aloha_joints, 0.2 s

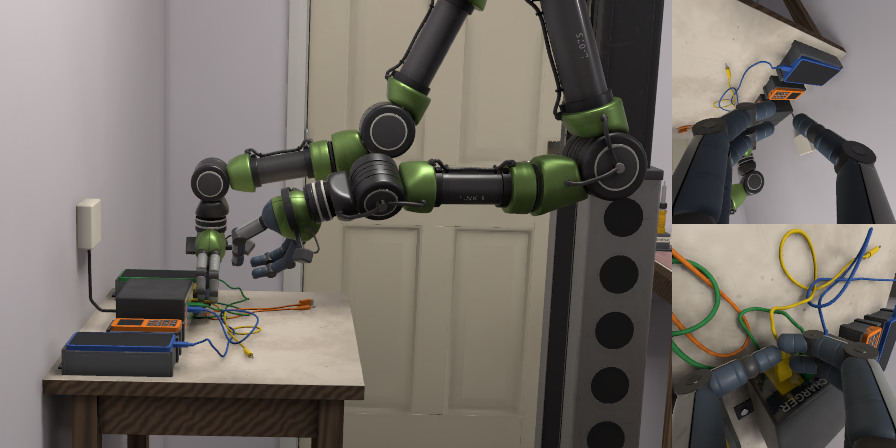R joints 1 18 61 -6 -78 -91, 559 -159 857, -1 56 -83, -3 83 56, 1, tips 0 -11 129, 12 3 130, -12 11 130. L joints 8 -27 117 30 -20 -172, 466 181 1013, 57 -44 -70, 81 45 37, 17, tips 0 17 146, 12 -16 147, -12 -17 147. Torso joints 788. Base. Camera 394 1726 1347, -4 -98 -17, -100 3 3
[0.131, -0.476, 2.047, 0.531, -0.347, -3.004, 0.13, 0.000, 0.017, 0.146, 0.012, -0.016, 0.147, -0.012, -0.017, 0.147, 0.009, 0.315, 1.060, -0.106, -1.369, -1.588, 0.01, 0.000, -0.011, 0.129, 0.012, 0.003, 0.130, -0.012, 0.011, 0.130, 0.788, 0.000, 0.000, 0.000]

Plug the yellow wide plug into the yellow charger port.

[0.131, -0.475, 2.047, 0.529, -0.347, -3.002, 0.13, 0.000, 0.018, 0.145, 0.012, -0.017, 0.147, -0.012, -0.017, 0.147, 0.010, 0.317, 1.057, -0.105, -1.368, -1.595, 0.11, 0.000, -0.018, 0.129, 0.012, 0.016, 0.131, -0.012, 0.017, 0.131, 0.788, 0.000, 0.000, 0.000]
